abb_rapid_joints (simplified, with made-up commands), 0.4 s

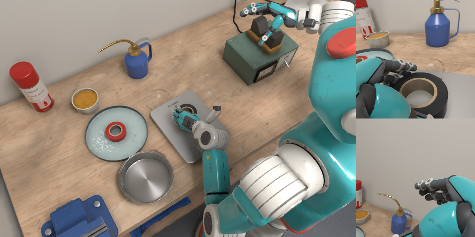R joints 65 47 -31 137 -122 68 -94, 324 -37 1250, 22 79 -57, 94 -1 35, 63, tips 10 -8 81, 14 69 82, 3 70 83, -8 70 80, -19 69 68. L joints 0 16 -26 111 -25 -49 99, 367 82 943, 57 -48 -66, -72 -68 -13, 58, tips 4 -1 82, 14 -69 82, 2 -69 81, -10 -66 79, -19 -69 68. Torso joints 461. Camera -7 374 1702, 42 -29 -86, -53 -85 2
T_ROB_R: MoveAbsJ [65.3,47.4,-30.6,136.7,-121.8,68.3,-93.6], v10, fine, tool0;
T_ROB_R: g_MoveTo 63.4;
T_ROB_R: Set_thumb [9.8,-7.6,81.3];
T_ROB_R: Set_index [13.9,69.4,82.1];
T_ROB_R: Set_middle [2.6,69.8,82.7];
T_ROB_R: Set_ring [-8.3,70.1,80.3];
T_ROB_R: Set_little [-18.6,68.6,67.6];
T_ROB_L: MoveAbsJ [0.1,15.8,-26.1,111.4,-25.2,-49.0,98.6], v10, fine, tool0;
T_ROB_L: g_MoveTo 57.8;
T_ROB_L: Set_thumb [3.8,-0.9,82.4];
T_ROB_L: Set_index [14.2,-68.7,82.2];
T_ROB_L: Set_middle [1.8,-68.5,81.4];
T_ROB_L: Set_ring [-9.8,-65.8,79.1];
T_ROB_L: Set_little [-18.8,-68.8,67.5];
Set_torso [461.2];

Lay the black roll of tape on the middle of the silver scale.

T_ROB_R: MoveAbsJ [65.2,47.3,-30.6,136.7,-121.8,68.3,-93.6], v10, fine, tool0;
T_ROB_L: MoveAbsJ [-0.2,15.7,-25.9,110.0,-25.6,-47.1,99.2], v20, fine, tool0;
T_ROB_L: g_MoveTo 42.9;
T_ROB_L: Set_thumb [3.7,-8.7,83.6];
T_ROB_L: Set_middle [1.9,-64.9,81.8];
T_ROB_L: Set_ring [-10.1,-60.9,80.1];
T_ROB_L: Set_little [-18.4,-68.9,67.5];
